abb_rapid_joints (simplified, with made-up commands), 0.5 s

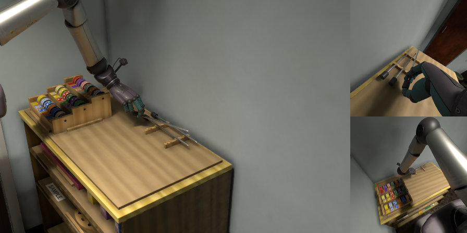R joints 1 69 18 86 89 -59 -17, 622 -21 67, 26 -9 -96, 18 -97 14, 20, tips 15 29 124, 24 64 126, 6 63 125, -10 42 56, -21 40 53. Torso joints 720. Base. Camera -114 -1224 784, 54 70 -46, 79 -61 0
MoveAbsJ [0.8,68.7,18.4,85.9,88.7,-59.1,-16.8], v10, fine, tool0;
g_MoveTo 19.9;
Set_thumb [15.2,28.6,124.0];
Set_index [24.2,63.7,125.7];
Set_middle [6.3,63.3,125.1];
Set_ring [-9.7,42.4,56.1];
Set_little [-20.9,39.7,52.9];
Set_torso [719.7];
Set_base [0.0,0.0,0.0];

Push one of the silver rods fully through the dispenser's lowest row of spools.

MoveAbsJ [5.7,60.5,12.0,109.6,55.0,-47.1,-4.6], v200, fine, tool0;
g_MoveTo 5.2;
Set_thumb [16.9,47.8,117.9];
Set_index [22.2,52.7,122.4];
Set_middle [6.0,54.4,121.7];
Set_ring [-9.9,41.9,56.5];
Set_little [-20.3,39.6,53.3];
Set_base [0.0,-0.1,0.0];
